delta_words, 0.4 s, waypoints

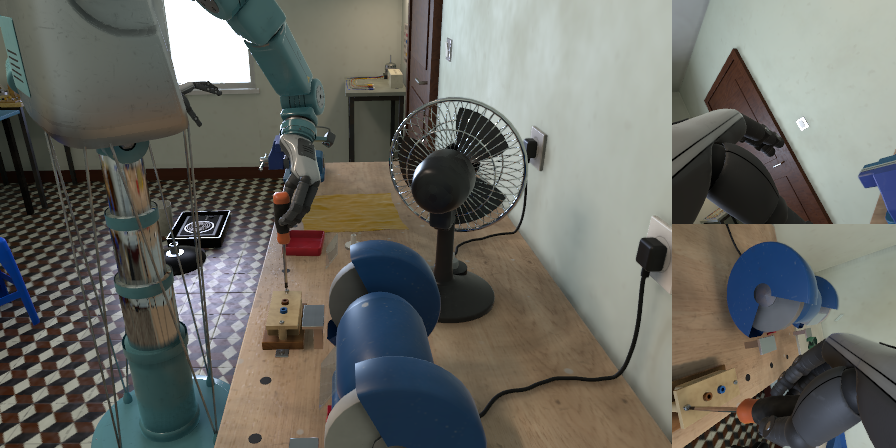R -95 374 881, -43 89 -18, 39 0 -92, 22, tips 15 28 124, 21 64 125, 4 66 125. L -408 353 1714, 70 67 25, -50 71 -49, 96, tips 15 12 123, 21 -106 124, 4 -106 125. Base. Camera 577, -1 41 91, 100 2 0

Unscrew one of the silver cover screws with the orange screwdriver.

R right 1 down 8 away 1 ccw 5 close 15t502520493i499487496m500494498 L right 0 B500500500
